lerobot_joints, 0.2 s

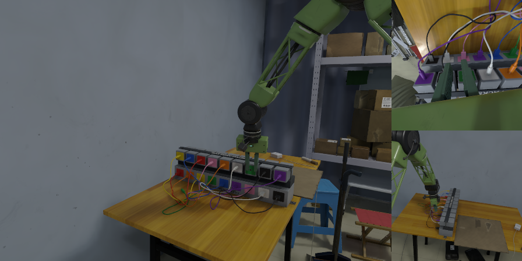R joints 11 36 111 -16 32 82, 786 -174 143, 2 -16 -99, 98 19 -1, 20. Torso joints 574. Base. Camera 457 751 472, 53 -83 -18, -84 -54 1
{"j1.pos": 10.7, "j2.pos": 35.7, "j3.pos": 110.5, "j4.pos": -16.4, "j5.pos": 32.3, "j6.pos": 82.2, "grip.pos": 19, "t1.pos": 574.2, "forward.pos": 0.0, "left.pos": 0.0, "turn_left.pos": 0.0}

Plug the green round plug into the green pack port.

{"j1.pos": 9.5, "j2.pos": 38.4, "j3.pos": 104.2, "j4.pos": -13.8, "j5.pos": 34.8, "j6.pos": 74.4, "grip.pos": 19, "t1.pos": 574.2, "forward.pos": 0.0, "left.pos": -0.1, "turn_left.pos": 0.0}
